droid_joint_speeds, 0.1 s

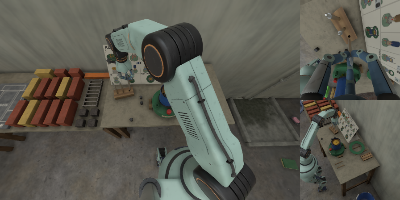R joints -36 43 71 -4 60 83, 491 360 193, 0 0 -100, 70 -71 0, 6, tips 0 -8 146, 11 5 146, -10 6 146. Torso joints 294. Base. Head 0 62. Camera 35 211 746, 46 0 -89, 0 -100 0

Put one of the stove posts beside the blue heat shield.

[0.28, -0.44, 0.59, 0.01, -0.18, -0.13, 1.00, 0.000, 0.000, 0.000, 0.000, 0.000, 0.000, 0.000, 0.000, 0.000, 0.000, 0.000, 0.000, 0.00, 0.00, 0.00]
